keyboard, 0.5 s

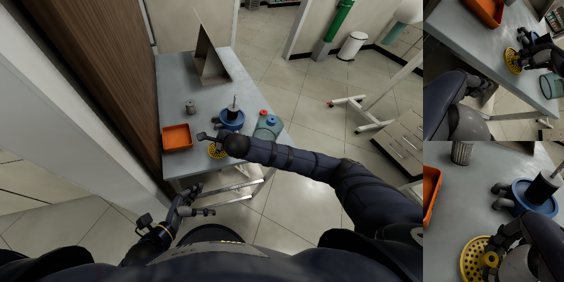R 26 550 352, -24 97 4, 14 0 99, 16, tips 15 29 125, 21 59 126, 4 60 125, -13 53 122, -28 56 109. L -21 518 137, 93 17 33, 37 -43 -82, 96, tips 15 12 123, 21 -106 124, 4 -106 125, -13 -107 122, -28 -104 102. Camera 573, 0 82 57, 100 0 0

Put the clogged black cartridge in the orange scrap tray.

R> d5 r68 w9 e2 j2 z36 thumb 0 -21 0 index 0 21 0 middle 0 22 0 ring 0 24 0 little -1 24 1
